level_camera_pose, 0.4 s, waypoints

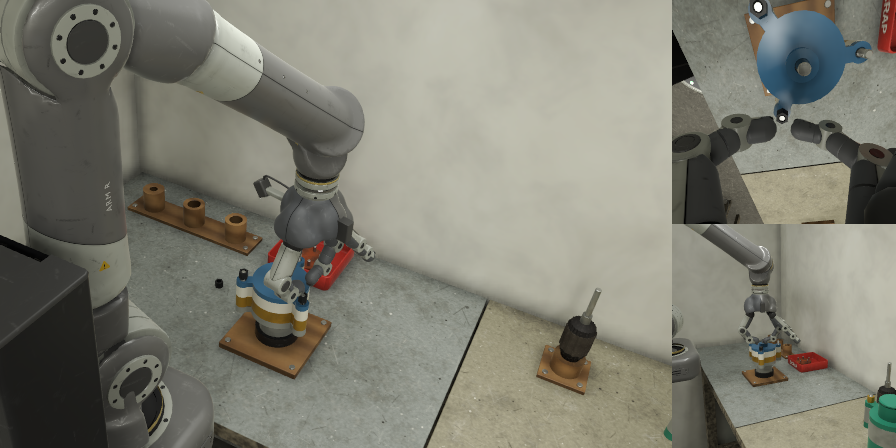R 31 696 808, 0 100 0, 61 0 79, 13, tips 0 -20 158, 30 124 157, 0 17 160, -30 123 158. Camera 853, 7 58 81, 99 -11 0
R508674452500600500561500579013t500500500i500500500m500500500r500500500

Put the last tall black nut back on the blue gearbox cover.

R496670465500600500512500599013r500502499
